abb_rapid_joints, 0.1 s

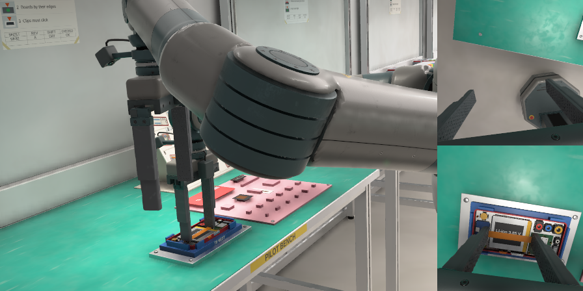R joints 87 20 -86 93 87 -93 92, 616 -46 35, 0 0 -100, -33 -95 0, 77. L joints 111 55 -85 108 -71 107 -123, 527 322 247, 0 0 -100, 0 -100 0, 128. Torso joints 587. Camera 233 1052 476, 27 -94 -22, -96 -27 -7
T_ROB_R: MoveAbsJ [87.2,20.4,-86.2,93.2,87.3,-92.8,91.6], vmax, fine, tool0;
T_ROB_R: g_MoveTo 77.2;
T_ROB_L: MoveAbsJ [110.9,54.7,-84.6,108.1,-70.9,107.2,-123.1], vmax, fine, tool0;
T_ROB_L: g_MoveTo 128.0;
Set_torso [587.5];

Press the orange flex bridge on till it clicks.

T_ROB_R: MoveAbsJ [84.9,20.4,-86.8,92.6,85.4,-91.6,91.1], vmax, fine, tool0;
T_ROB_L: MoveAbsJ [110.4,54.6,-84.9,107.8,-71.4,106.8,-123.4], vmax, fine, tool0;
Set_torso [590.7];
